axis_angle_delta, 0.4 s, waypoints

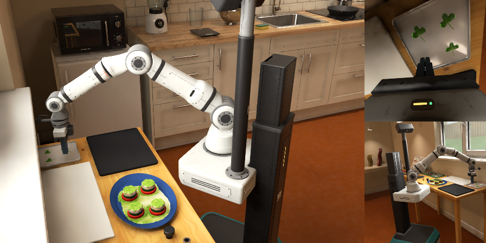R 611 367 43, 0 -1 -100, 62 -79 1, 2. Base. Camera -535 1289 870, 47 -76 -45, -85 -52 -1

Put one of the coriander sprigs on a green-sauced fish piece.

position: 0.0 0.0 0.7; rotation: -0.46 0.89 -0.07 0.1; gripper: 0.0
base: 0.0 0.0 0.0
